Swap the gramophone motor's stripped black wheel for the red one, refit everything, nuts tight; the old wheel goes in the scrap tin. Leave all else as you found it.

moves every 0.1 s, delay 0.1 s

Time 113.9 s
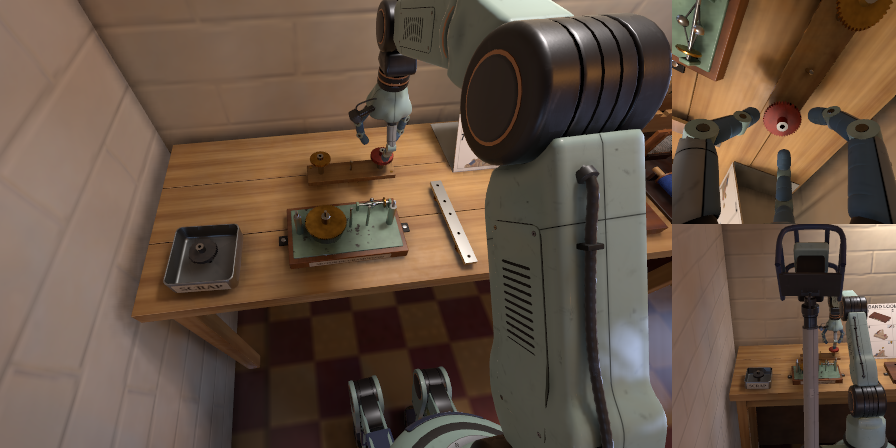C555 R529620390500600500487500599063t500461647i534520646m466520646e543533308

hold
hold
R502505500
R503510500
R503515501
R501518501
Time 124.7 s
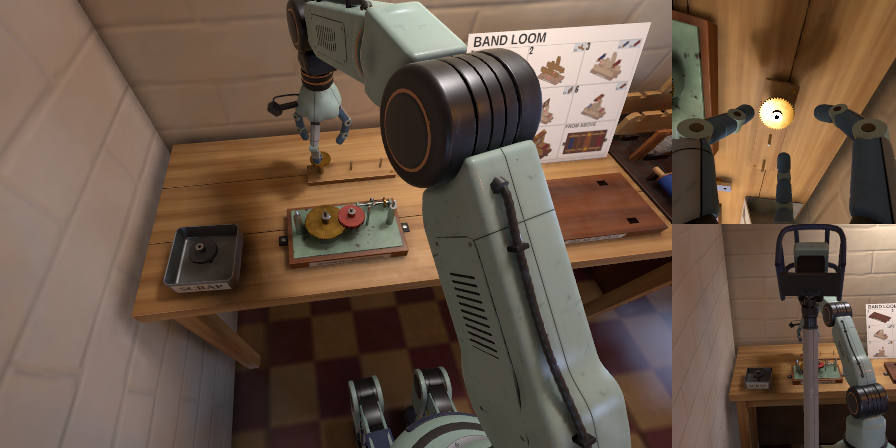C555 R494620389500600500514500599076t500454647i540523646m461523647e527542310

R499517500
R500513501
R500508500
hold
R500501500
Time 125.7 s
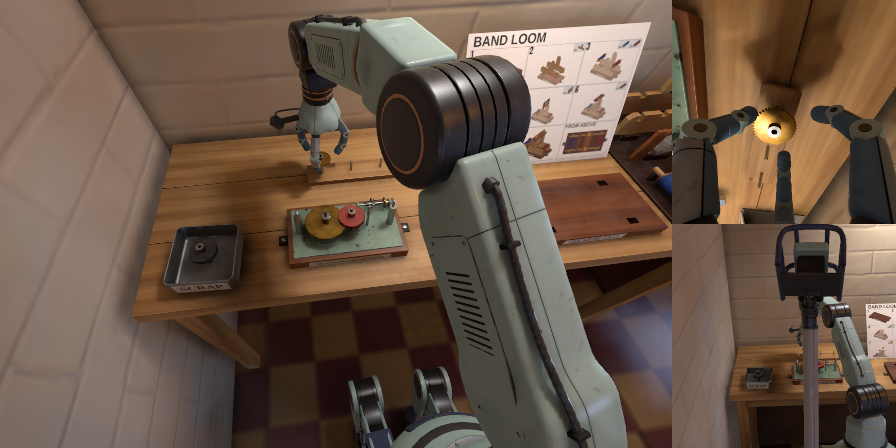C555 R493626389500600500514500599068t500458647i537521647m464521647e526543311

Rt500505500i496498500m504497500
Rt500501500i496498500m504497500
Rt500499500i496498500m505498500
Ri496498500m505498500
Ri496497500m505498500
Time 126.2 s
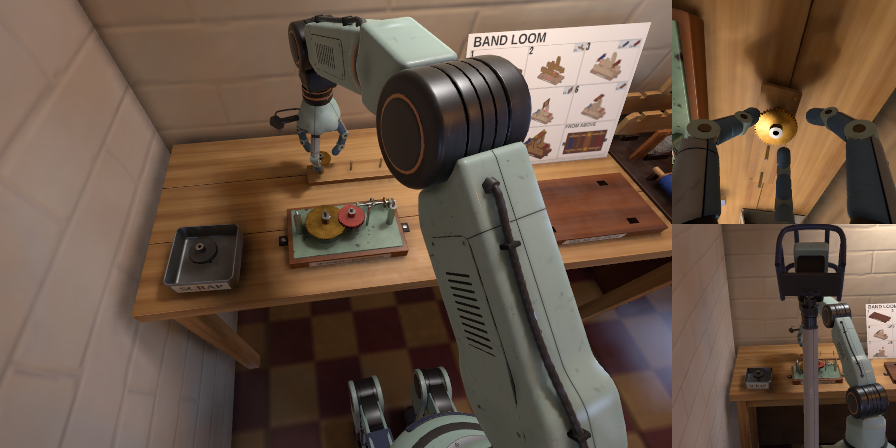C555 R493626389500600500514500599057t500461647i531518647m470517647e527543311

Rt500501500i496497500m504497500
Ri496498500m504497500
Ri496498500m504497500
Ri496498500m504498500
Ri496498500m505498500
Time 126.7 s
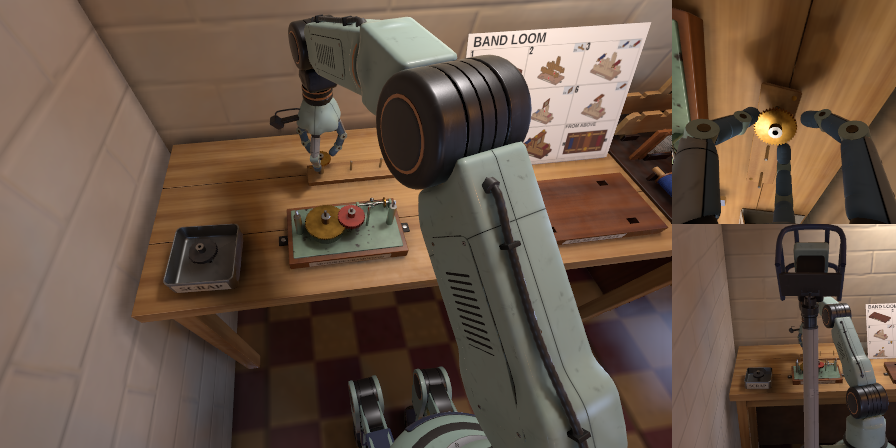C555 R493626389500600500514500599049t500460647i526515647m476514647e527543311

Ri496498500m505498500
Ri496498500m504497500
Ri496498500m500499500
Ri496497500
Ri496497500
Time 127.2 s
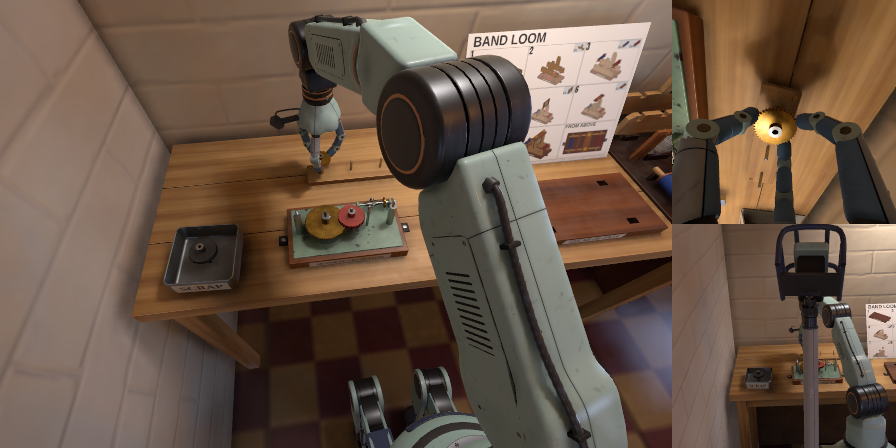C555 R493626389500600500514500599041t500460647i520512647m480512647e527543311

Rt500502499i499499499m503498499
Rt500507498i495497497m508495496
Rt500512497i490494495m513493494
Rt500513497i487492494m514491493
Rt500513497i488492494
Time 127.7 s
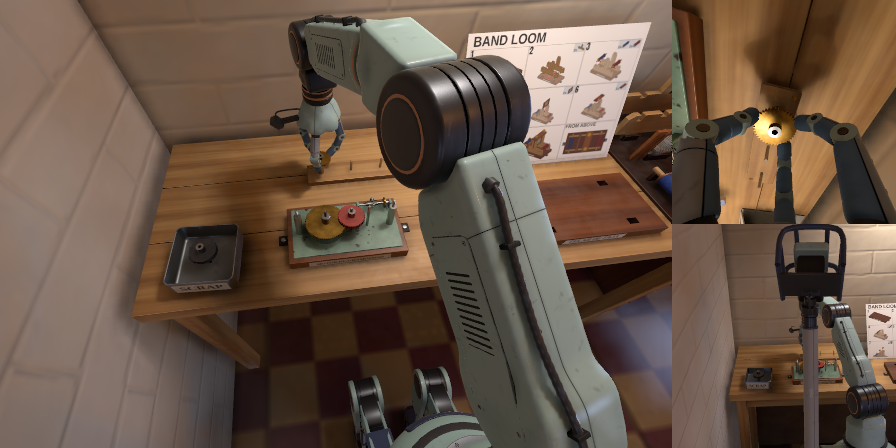C555 R493626389500600500514500599038t500461647i518511646m482511646e527543311

hold
Rm511491495
Rm510491495
hold
R500498500
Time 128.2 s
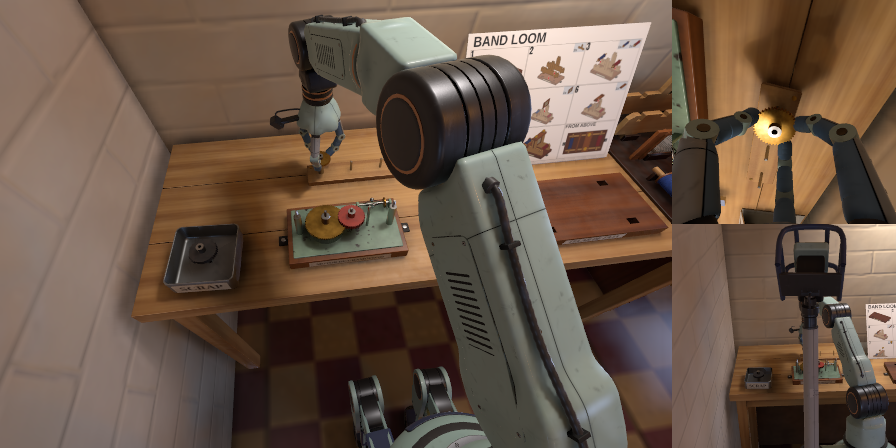C555 R493626389500600500514500599036t500461647i516511646m483511646e526543311

R500494500i490491495
R500487500
R500478500
R501468499
R502458496
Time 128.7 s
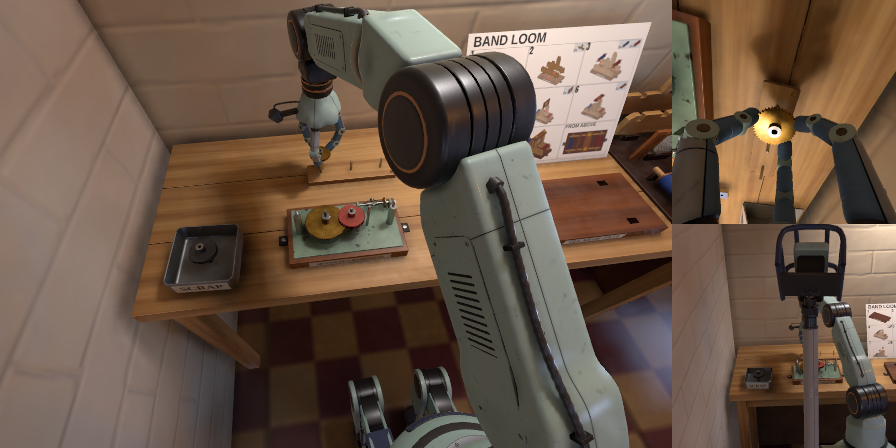C555 R493621389500600500514500599036t500461647i517511646m483511646e527542310

R506452491i491491494m510490494
R514459479
R523469467
R528483459
R531492455
